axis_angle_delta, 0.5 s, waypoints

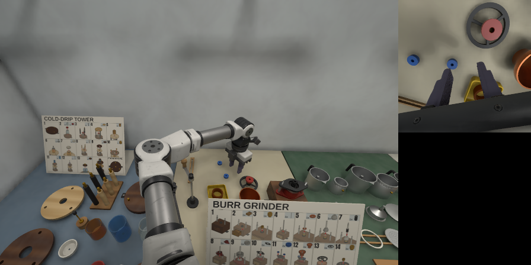R 803 -126 876, 0 0 -100, -79 -62 0, 40. Base. Camera 257 6 1477, 80 5 -60, 6 -100 0

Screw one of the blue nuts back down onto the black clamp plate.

position: 1.6 3.3 -5.9; rotation: 0.01 -0.02 1.00 17.7
base: 0.0 0.0 0.0
